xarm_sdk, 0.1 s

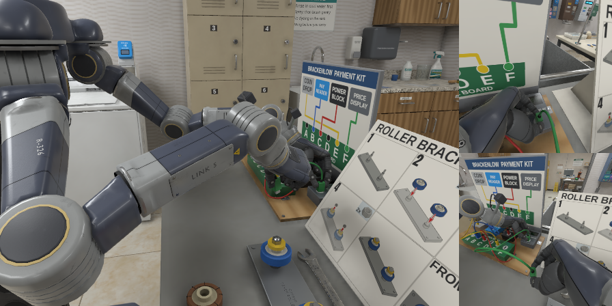R 525 -179 141, -5 57 -82, 100 10 0, 5, tips 7 32 124, 16 59 125, 6 45 63, -10 43 56, -22 42 51. L 694 -69 63, -5 -63 -78, -100 0 7, 6, tips 16 -31 124, 15 -60 126, 7 -45 63, -10 -43 56, -22 -42 51. Base. Camera 305 -746 426, 18 92 -35, 98 -19 0
right.set_servo_cartesian([525.2, -179.0, 140.6, 179.9, -34.7, 95.6])
right.set_gripper_position(46)
right.move_thumb(6.9, 31.8, 124.1)
right.move_index(16.4, 59.1, 125.5)
right.move_middle(6.5, 45.0, 62.6)
right.move_ring(-10.3, 43.1, 55.9)
right.move_little(-22.1, 41.9, 50.9)
left.set_servo_cartesian([694.5, -69.5, 63.2, 174.9, -38.6, -86.5])
left.set_gripper_position(52)
left.move_thumb(15.7, -31.4, 123.9)
left.move_index(15.5, -59.7, 125.7)
left.move_middle(6.5, -44.8, 63.1)
left.move_ring(-10.2, -42.7, 55.7)
left.move_little(-21.9, -41.6, 51.1)
base.move(0.0, 0.0, 0.0)

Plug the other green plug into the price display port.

right.set_servo_cartesian([525.4, -179.0, 140.2, 179.9, -34.7, 95.6])
right.set_gripper_position(0)
right.move_thumb(10.9, 43.7, 121.5)
right.move_index(17.6, 48.5, 122.3)
right.move_middle(6.4, 44.8, 63.0)
right.move_ring(-10.4, 43.3, 55.8)
right.move_little(-21.6, 41.8, 51.0)
left.set_servo_cartesian([693.4, -69.2, 59.6, 174.7, -38.5, -86.5])
left.set_gripper_position(70)
left.move_thumb(16.8, -28.8, 123.9)
left.move_index(16.6, -61.2, 125.7)
left.move_ring(-10.7, -42.4, 56.1)
left.move_little(-21.1, -40.8, 51.8)
base.move(-0.1, 0.1, 0.0)
